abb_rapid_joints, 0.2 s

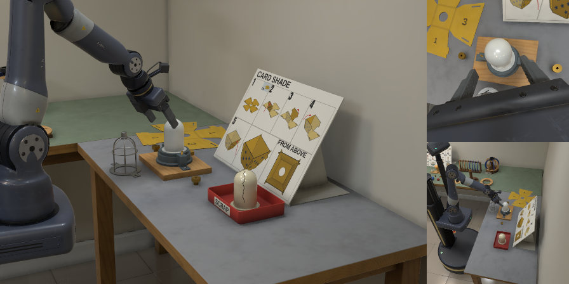R joints -27 16 108 1 20 -1, 471 211 149, 51 27 -82, 46 -89 0, 80. Torso joints 395. Camera -25 -1437 632, 35 89 -30, 93 -37 0
MoveAbsJ [-27.0,16.4,108.5,0.8,19.8,-0.9], vmax, fine, tool0;
g_MoveTo 80.4;
Set_torso [395.1];

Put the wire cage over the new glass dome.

MoveAbsJ [-29.8,9.5,113.4,0.3,22.2,-0.2], vmax, fine, tool0;
g_MoveTo 66.2;
